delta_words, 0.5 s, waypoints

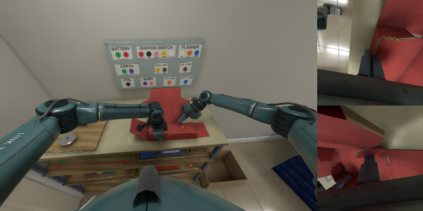R 133 513 440, -57 82 -4, 82 57 6, 0. L 8 519 326, 11 99 2, -8 -1 100, 3. Base. Camera 553, 0 66 75, 100 0 0

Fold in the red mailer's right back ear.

R right 44 up 19 near 25 tipaway 1 ccw 2 tipright 5 L down 3 tipaway 0 close 3
